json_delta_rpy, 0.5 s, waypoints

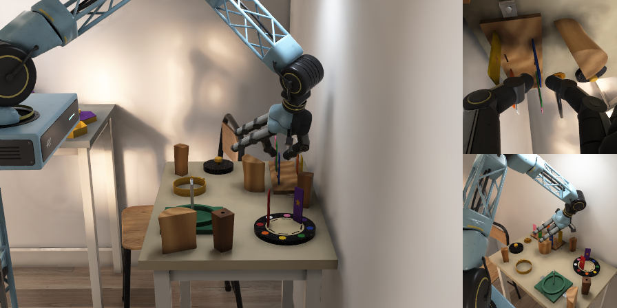R 711 260 910, -12 47 -87, -98 9 19, 16, tips 0 -21 175, 30 124 157, 0 18 178, -30 125 157. Camera 561 -1280 1462, 1 94 -34, 100 -1 -1

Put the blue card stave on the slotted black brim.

{"arm": {"position": {"x": -0.1, "y": 0.3, "z": -7.1}, "rotation": {"roll": 0.0, "pitch": 0.0, "yaw": -0.1}, "grip": 0.00, "thumb": {"thumb_x": 0.0, "thumb_y": 7.5, "thumb_z": 0.0}, "index": {"index_x": 0.0, "index_y": 0.3, "index_z": -0.3}, "middle": {"middle_x": 0.0, "middle_y": -9.4, "middle_z": 0.1}, "ring": {"ring_x": 0.0, "ring_y": 0.0, "ring_z": 0.1}}}
